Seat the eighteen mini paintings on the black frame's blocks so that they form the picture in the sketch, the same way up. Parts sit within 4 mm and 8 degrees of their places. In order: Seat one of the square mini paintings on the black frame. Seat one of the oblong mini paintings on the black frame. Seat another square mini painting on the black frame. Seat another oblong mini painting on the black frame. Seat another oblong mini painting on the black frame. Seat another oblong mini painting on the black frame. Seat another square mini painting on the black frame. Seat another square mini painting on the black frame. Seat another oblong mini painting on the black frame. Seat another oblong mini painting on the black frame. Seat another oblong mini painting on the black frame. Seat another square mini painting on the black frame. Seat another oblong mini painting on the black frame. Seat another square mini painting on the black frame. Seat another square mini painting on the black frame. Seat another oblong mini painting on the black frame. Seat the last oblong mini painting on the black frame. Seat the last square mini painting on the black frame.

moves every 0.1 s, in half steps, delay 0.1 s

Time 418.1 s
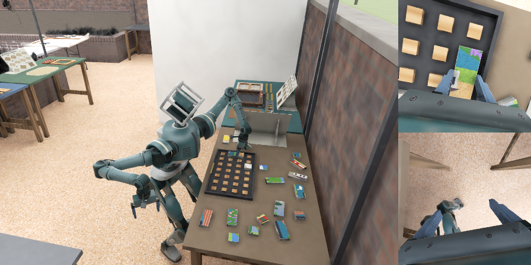C530 R428769504500600500407500463110e366726545 L566786662476597506522500598049e555689715

hold
hold
L500502500500500500510
L500502500500500500505
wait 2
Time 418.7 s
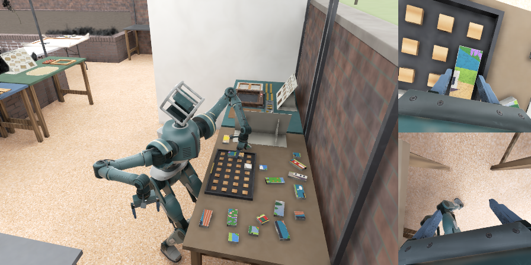C530 R428769504500600500407500463110e366726545 L566787662476597506522500598054e555689715

L500490500
L500472500
L503452504500504500500
L508436511500510500500
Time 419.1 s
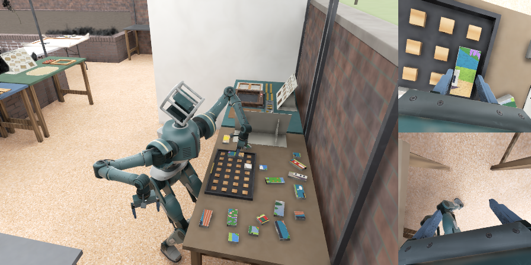C530 R428769504500600500407500463110e366726545 L566781662476597506523500597054e552687716

L527444535500530500500e464480515
L552468568500558500500e474498520
R500500500 L569490591500576500516e481512523
L576498598500584500500e485516522
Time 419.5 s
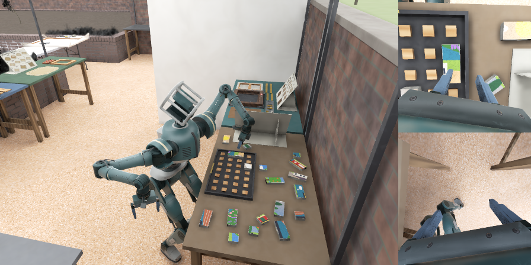C530 R428769504500600500407500463110e366725545 L576773675480597513557501582054e545686721

L573506591502580500500e490514518
L563518578502570500500
L546532558502550498500
L524542531502528498500
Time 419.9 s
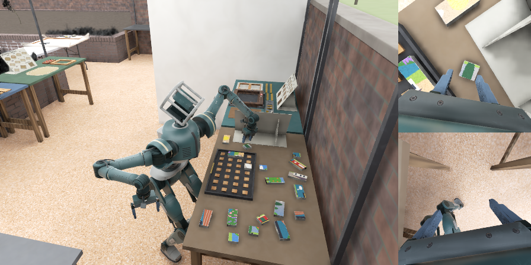C530 R428769504500600500407500463110e366725545 L589776692489597521590501545063e544689724

L510538513
L505520503502504500500
hold
hold
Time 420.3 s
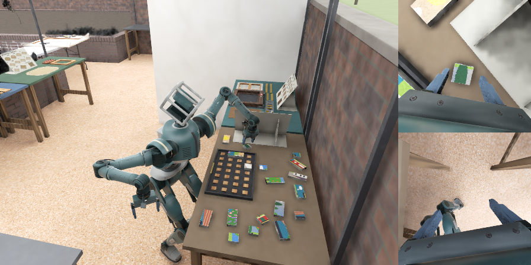C530 R428769504500600500407500463110e366725545 L590781693490597522592500539070e546692724

hold
hold
L496518499
L492534499
L494536499
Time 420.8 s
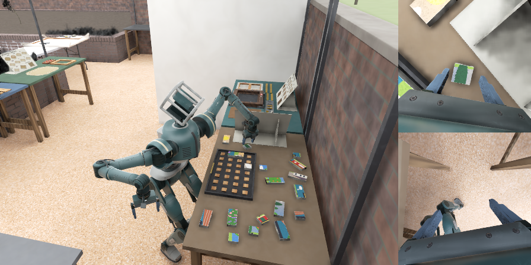C530 R428769504500600500407500463110e366725545 L589784693490597523592500539070e547693724

L498526500
L500514500
hold
hold
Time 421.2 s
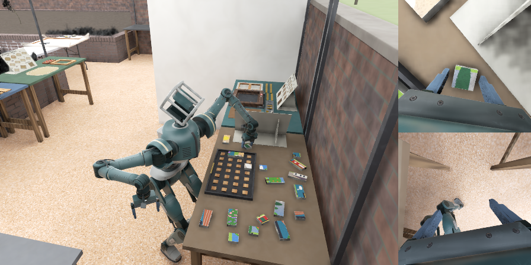C530 R428769504500600500407500463110e366725545 L589788693490597523592500539070e548695724

L500500500500500500473
hold
hold
hold
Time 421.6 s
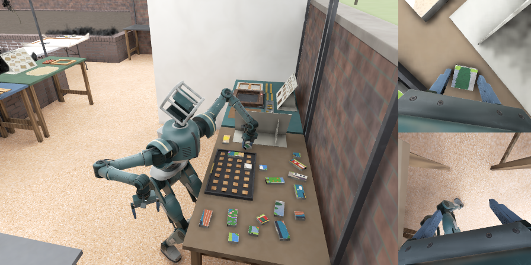C530 R428769504500600500407500463110e366725545 L589788693490597523592500539053e548695724

hold
hold
L500500500500500500492
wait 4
L500480500
L500456498
